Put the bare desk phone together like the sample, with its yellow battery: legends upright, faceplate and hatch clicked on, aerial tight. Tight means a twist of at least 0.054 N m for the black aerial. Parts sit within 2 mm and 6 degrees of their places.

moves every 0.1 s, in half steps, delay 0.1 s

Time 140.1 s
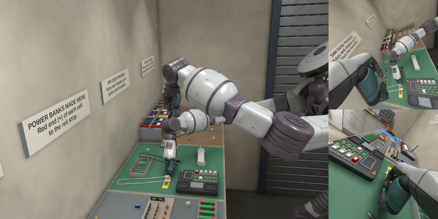C518 R502691565500600500475500403006t524538633i527575635m508555593e601644646 L505598525500600500532500405010t524463633i526420636m509445593e588584430

Rt500499500i499500500
Rt500502499i500498499m500500498
Rt501503498i501496498m500499496
Ri501497498
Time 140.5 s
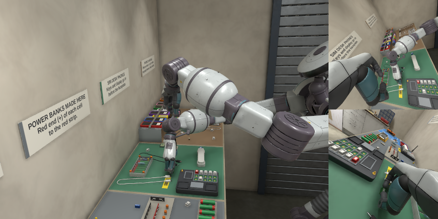C518 R502691565500600500475500403005t524538634i527573635m508555593e601644646 L506598525500600500532500405010t524463633i526420636m509445593e588584430

Rt501505498i501495498m500500496
Rt500505498m500500496
R500494500m500500496
R498484500m500500496
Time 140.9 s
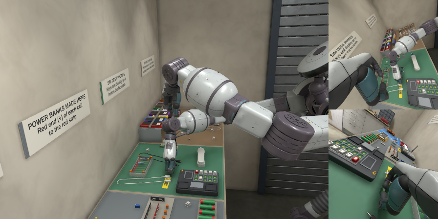C518 R502691565500600500475500403005t524538633i527573635m508554588e601644646 L505598525500600500532500405010t524463633i526420636m509445593e588584430

R503472497
R514458485m500500496
R528446470
R548438448m500500496
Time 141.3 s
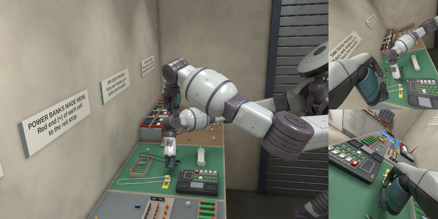C518 R504683563500600500475500403005t524538633i527573635m508554583e601641648 L505598525500600500532500405010t524463633i526420636m509445593e588584430

R565444428e500484510
R576468416e499492504
R576494416m500502498e501508496
R569514422e502518490
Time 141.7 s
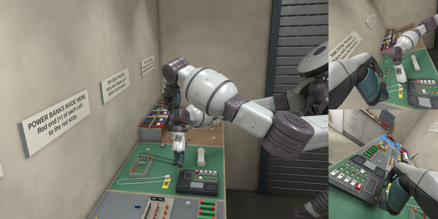C518 R518674547499600501475500403005t524538633i527573635m508554580e601640649 L506598525500600500532500405010t524463633i526420636m509445593e588584430

R557522438
R542518455
R528512472
R511506488
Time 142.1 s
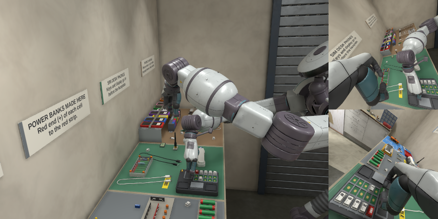C518 R529678534500600500475500403006t524538633i527573635m508556578e601643647 L505598525500600500532500405010t524463633i526420636m509445593e588584430

hold
hold
R501510504498502500500
R502520507500504500500
